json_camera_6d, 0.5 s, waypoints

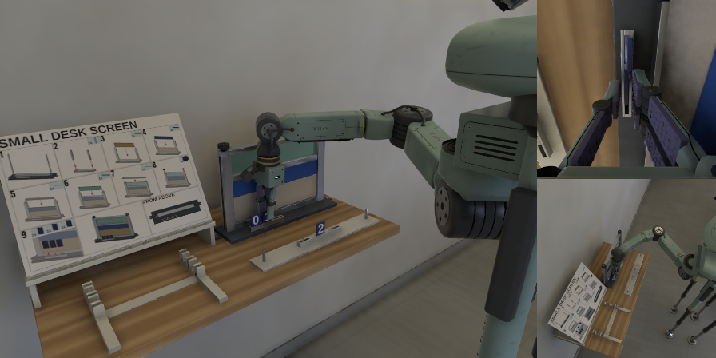R -2 93 1075, -1 92 39, -58 -32 74, 13. Base. Camera 1310, -3 -94 -34
{"arm": {"position": [-0.002, 0.093, 1.075], "rotation": [-0.812, 0.220, -0.541, -0.584, -0.324, 0.744], "gripper": 0.013}, "base": [0.000, 0.000, 0.000]}

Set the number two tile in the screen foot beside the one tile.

{"arm": {"position": [-0.002, 0.084, 1.071], "rotation": [-0.812, 0.220, -0.540, -0.583, -0.322, 0.745], "gripper": 0.021}, "base": [0.000, 0.000, 0.000]}
